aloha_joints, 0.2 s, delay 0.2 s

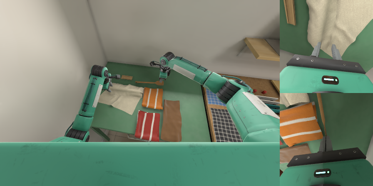R joints 62 27 -73 74 64 -83 -35, 686 -164 871, 5 3 -100, 98 -18 4, 1. L joints 23 10 -13 96 15 -104 -82, 615 221 866, 19 -4 -98, -97 12 -19, 38. Torso joints 724. Base. Head 0 55. Camera 128 0 1504, 57 0 -82, 0 -100 0
[0.398, 0.182, -0.234, 1.683, 0.270, -1.823, -1.425, 0.35, 1.075, 0.467, -1.275, 1.289, 1.114, -1.446, -0.613, 0.01, 0.724, 0.000, 0.000, 0.000, 0.000, 0.961]

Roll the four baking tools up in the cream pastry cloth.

[0.404, 0.137, -0.179, 1.659, 0.211, -1.844, -1.251, 0.40, 1.042, 0.570, -1.294, 1.439, 0.961, -1.351, -0.532, 0.00, 0.724, 0.000, 0.000, 0.000, 0.000, 0.961]
